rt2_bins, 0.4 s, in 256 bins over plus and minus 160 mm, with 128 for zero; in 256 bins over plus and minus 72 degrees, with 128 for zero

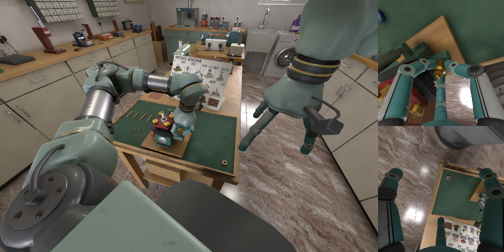R 383 -4 292, 0 0 -100, 0 100 0, 142, tips 0 -82 147, 71 41 147, -71 41 147. L 406 296 107, -3 22 -98, 26 -94 -22, 18, tips 0 16 146, 15 -9 146, -14 -9 147. Base. Head 33 44. Camera 94 46 534, 60 39 -70, 55 -84 0

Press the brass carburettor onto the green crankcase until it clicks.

0 128 128 128 128 128 128 0 128 128 128 128 128 128 128 128 128 128 127 123 128 128 128 251 128 128 128 127 129 128 128 128 128 128 128 128 128 128
